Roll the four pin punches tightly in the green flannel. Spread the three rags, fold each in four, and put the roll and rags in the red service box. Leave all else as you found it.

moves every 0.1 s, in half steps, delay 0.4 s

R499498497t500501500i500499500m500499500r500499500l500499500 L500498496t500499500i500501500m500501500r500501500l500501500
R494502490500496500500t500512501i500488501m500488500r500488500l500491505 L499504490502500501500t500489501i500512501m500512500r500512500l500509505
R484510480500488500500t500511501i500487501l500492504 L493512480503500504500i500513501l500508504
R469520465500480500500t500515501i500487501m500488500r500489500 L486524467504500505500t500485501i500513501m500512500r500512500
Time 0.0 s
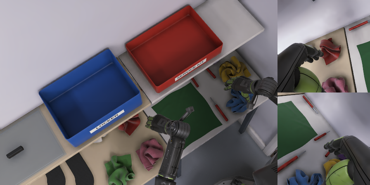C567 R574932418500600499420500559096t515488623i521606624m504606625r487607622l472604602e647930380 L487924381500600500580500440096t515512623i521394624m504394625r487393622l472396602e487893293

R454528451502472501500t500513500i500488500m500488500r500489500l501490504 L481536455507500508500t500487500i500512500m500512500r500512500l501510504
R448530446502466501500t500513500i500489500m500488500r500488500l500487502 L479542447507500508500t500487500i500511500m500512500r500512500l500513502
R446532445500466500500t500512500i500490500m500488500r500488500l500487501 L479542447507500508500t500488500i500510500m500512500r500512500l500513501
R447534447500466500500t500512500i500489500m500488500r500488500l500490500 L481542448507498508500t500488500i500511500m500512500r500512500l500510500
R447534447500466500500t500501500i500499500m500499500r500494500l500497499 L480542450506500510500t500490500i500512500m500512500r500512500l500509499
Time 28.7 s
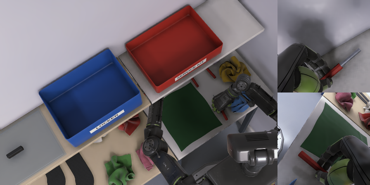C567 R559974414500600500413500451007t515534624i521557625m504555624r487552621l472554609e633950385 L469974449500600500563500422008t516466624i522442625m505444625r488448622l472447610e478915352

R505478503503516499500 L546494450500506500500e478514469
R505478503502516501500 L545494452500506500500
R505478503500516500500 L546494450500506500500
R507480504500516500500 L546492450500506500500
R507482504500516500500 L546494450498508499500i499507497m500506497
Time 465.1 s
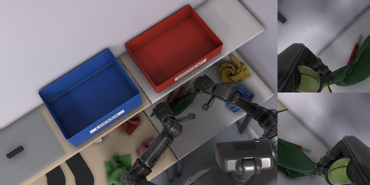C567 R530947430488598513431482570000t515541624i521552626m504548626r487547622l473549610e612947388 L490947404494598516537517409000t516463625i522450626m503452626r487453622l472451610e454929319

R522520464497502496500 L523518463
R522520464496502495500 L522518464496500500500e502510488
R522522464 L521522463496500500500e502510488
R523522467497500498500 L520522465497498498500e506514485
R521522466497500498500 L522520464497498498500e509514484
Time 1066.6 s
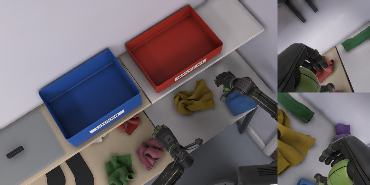C567 R560957437500600500440500580023t516529623i521567625m504569625r487569622l473570610e634928374 L489943377480593531550537422034t515478624i521429625m504429625r487429622l473427609e462917283

R483502486500468500500
R485504487500468500500t500498500
R485502485500468500500
R484502484500468500500
R485502485499470502500
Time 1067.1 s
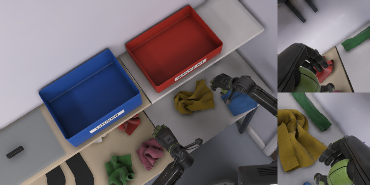C567 R556959434500600500421500561024t515528624i521567626m504568625r487569622l473570610e635925376 L489943377480593531550537422034t515478624i521429625m504429625r487429622l473427609e462917283

R483504486499470502500
R485504487500468500500
R485508485500468500500
R485510485500468500500
R485514485500468500500
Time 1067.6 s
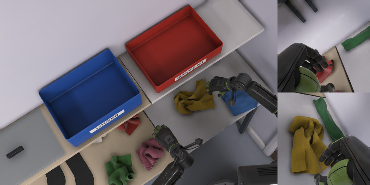C567 R551960430500600500405500532027t515526625i521568626m504568625r487569622l473570610e634923379 L489943377480593531550537422034t515478624i521429625m504429625r487429622l473427609e462917283

R486518488500468500500
R489522487500470500500
R488520489500472500500
R490522490500476500500
R493522492500482500500
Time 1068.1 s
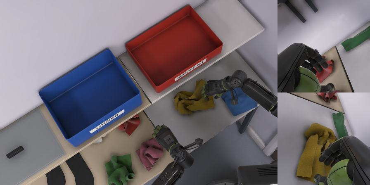C567 R547963427500600500400500504027t515526625i521568626m504568625r487569622l473570610e629922382 L489943377480593531550537422034t515478624i521429625m504429625r487429622l473427609e462917283

R495522493500488500500
R498522495500492500500
R499522497
R501522498
R501518498
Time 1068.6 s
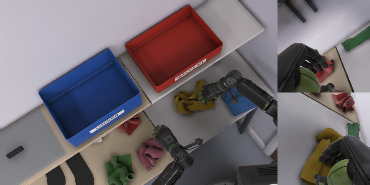C567 R544971424500600500402500479027t515526625i521568626m504568625r487569622l473570610e623922383 L489943377480593531550537422034t515478624i521429625m504429625r487429622l473427609e462917283

R501512498
R499506497
hold
hold
R501496498
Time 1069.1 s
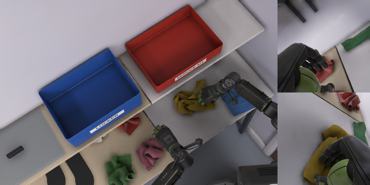C567 R544977424500600499403500476027t515526625i521568626m504568625r487569622l473570610e621923382 L489943377480593531550537422034t515478624i521429625m504429625r487429622l473427609e462917283

hold
hold
hold
R503496499
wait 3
R499500497
R499502497
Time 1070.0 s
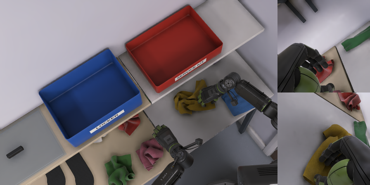C567 R544977424500600500403500476027t515526625i521568626m504568625r487569622l473570610e620924382 L489943377480593531550537422034t515478624i521429625m504429625r487429622l473427609e462917283

R501502498
R501502498
R499502497
R499504497
hold
R501502498
hold
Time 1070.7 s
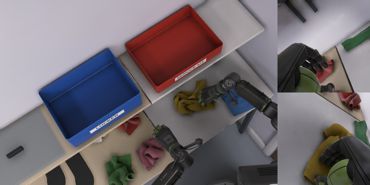C567 R544978424500600499403500477027t515526625i521568626m504568625r487569622l473570610e620924382 L489943377480593531550537422034t515478624i521429625m504429625r487429622l473427609e462917283

hold
Ri501501500
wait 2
Rt500505500i500494500m500495500r500494500l500495500
hold
Rt500505500i500494500m500495500r500494500l500495500
Rt500505500i500494500m500495500r500494500l500494499
Rt500505500i500494500m500495500r500494500l500494499
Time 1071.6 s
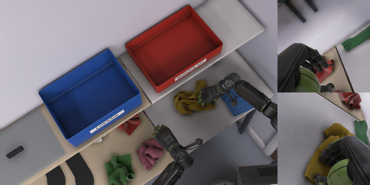C567 R544979424500600500403500477027t515526624i521568626m504568625r487569622l473570610e620924382 L489943377480593531550537422034t515478624i521429625m504429625r487429622l473427609e462917283

R501504498t500506500i500493500m500494500r500494500l500494500
Rt500506499i500493499m500494499r500494500l500496500
Rt500507499i500493499m500494499r500494500l500496500
R502502497t500506500i500493499m500495500r500494500l500495500
Rt500505500m500496500r500494499l500495500
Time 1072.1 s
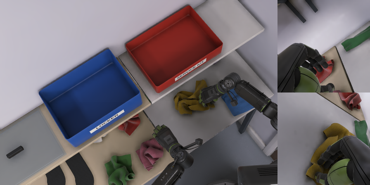C567 R544978424500600500403500477012t515532625i521559626m504559626r487558622l473561609e620924382 L489943377480593531550537422034t515478624i521429625m504429625r487429622l473427609e462917283

R502504497t500506500i499494499m500495500r500495499l500495500
Rt500503499m500494499l500495500
R502504497t500505499i499496499m500496500l500496500
R502504497t501516495i499492497m501496498
Rt503527490i499487495m501494497
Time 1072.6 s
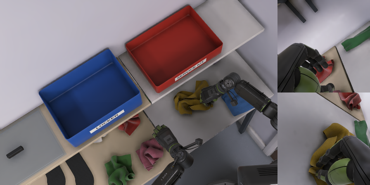C567 R544978425500600500403500476001t515537625i522552626m504553626r487550622l473554609e620924382 L489943377480593531550537422034t515478624i521429625m504429625r487429622l473427609e462917283

Rt504535485i498482492m501492495
hold
hold
Rm501490495
hold
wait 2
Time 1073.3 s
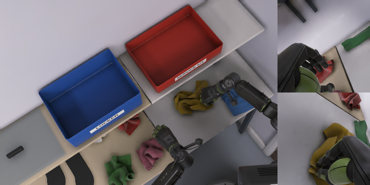C567 R544978424500600500403500477000t515538626i521551626m504552626r487547621l473549609e620924382 L489943377480593531550537422034t515478624i521429625m504429625r487429622l473427609e462917283

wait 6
R500502496
hold
hold
R502504497
hold
hold
R502496497
R502488497
R502478497500502500500
R502468497
R504466497502504501500
R504466497502508501500
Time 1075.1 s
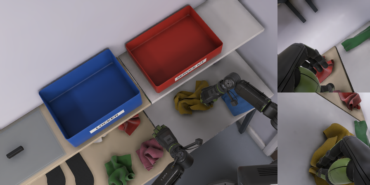C567 R544978424500600500403500476000t515538626i521551626m504552626r487547621l473549609e620924382 L489944377480593531550537422034t515478624i521429625m504429625r487429622l473427609e462917283

R506470497500512500500
R510472499500518500500
R512476500500522500500
R514478499500526500500
R514478499500530500500
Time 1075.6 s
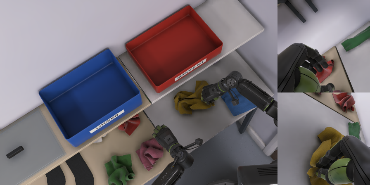C567 R545971424500600500402500480000t515538626i521551626m504552626r487547621l473549609e623923382 L489943377480593531550537422034t515478624i521429625m504429625r487429622l473427609e462917283

R514478499500530500500
R515478502500530500500
R513478501500530500500
R513478501500530500500
R514480499500530500500
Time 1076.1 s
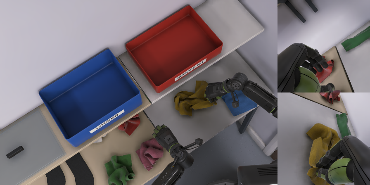C567 R548964424500600500400500505000t515538626i521551626m504552626r487547621l473549609e630923380 L489943377480593531550537422034t515478624i521429625m504429625r487429622l473427609e462917283

R513484498500524500500
R510486499500518500500
hold
hold
hold
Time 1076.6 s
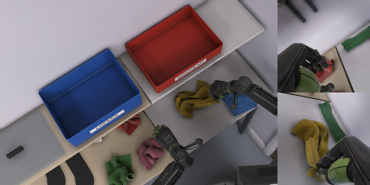C567 R552959425500600500406500533000t514538625i521551626m504552627r487547621l473549609e636924378 L489943377480593531550537422034t515478624i521429625m504429625r487429622l473427609e462917283

hold
hold
R499498497
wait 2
L509506509497500498500r500502500l500502500
L519514524493500496500t500492498i500504499m500502499
L530522540488498493500t500497500i500503500m500503500
L538530551485498489500t501489498i500505499m500503499
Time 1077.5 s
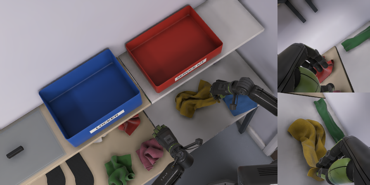C567 R553958425500600500407500538000t514538625i521551626m504552627r487547621l473549609e637924377 L489943377480593531550537422034t515478624i521429625m504429625r487429622l473427609e462917283

L540532555484498488500t500502501i500500501m500501501e540504568
L540532552483498490500t500492498i500504499m500502499e543498567
L540532552484498488500t499505502i500498501m500500501e548498566
L542532551485498489500t499504501i500499500
L541532550487496490500
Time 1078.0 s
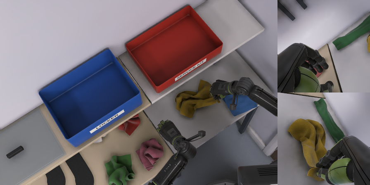C567 R553958425500600500407500538000t514538625i521551626m504552627r487547621l473549609e637924377 L495949385485596523553527419026t515472624i521432625m504432625r487431622l473429609e469919293

L542532551491496492500
L542534549492498493500
L542534544494498494500
L537532537496496495500e547482543
L527528529e533474539
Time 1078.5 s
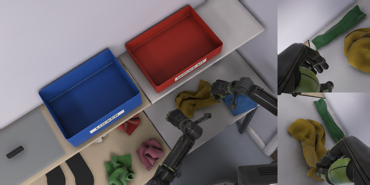C567 R553958425500600500407500538000t514538625i521551626m504552627r487547621l473549609e637924377 L506958399494599508556510418026t515473624i521432625m504432626r487431622l473429609e482919311

L517526519498498499500e523478529
L509526509e514484519
L503524502e508490511
L501522498e506494506
L499518497e504496505
